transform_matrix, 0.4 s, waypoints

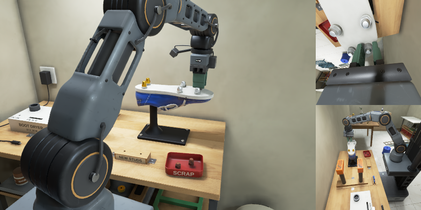R 586 -97 952, -1 0 -100, 100 4 -1, 23. Base. Camera -197 -277 1203, 85 36 -39, 39 -92 -1
matrix: -0.045 0.999 -0.005 0.586 0.999 0.045 0.003 -0.097 0.004 -0.005 -1.000 0.952; gripper: 0.023
base: 0.000 0.000 0.000

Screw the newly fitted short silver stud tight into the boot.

matrix: -0.836 0.549 -0.004 0.586 0.549 0.836 0.005 -0.097 0.006 0.002 -1.000 0.952
